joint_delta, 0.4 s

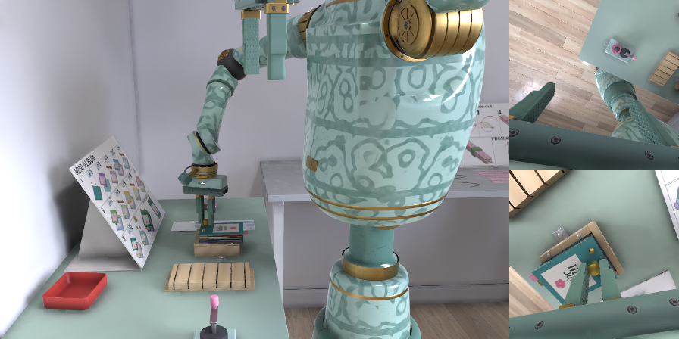R joints 69 56 -116 107 75 -62 -158, 329 -299 867, 0 0 -100, 86 -51 1, 17. L joints -3 140 11 122 159 -80 53, 333 318 1291, 0 0 -100, 0 -100 0, 110. Torso joints 470. Base. Camera 495 935 1321, -23 -94 -25, -97 24 -1

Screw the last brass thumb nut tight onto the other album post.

R499492501499499498503483 B500500500
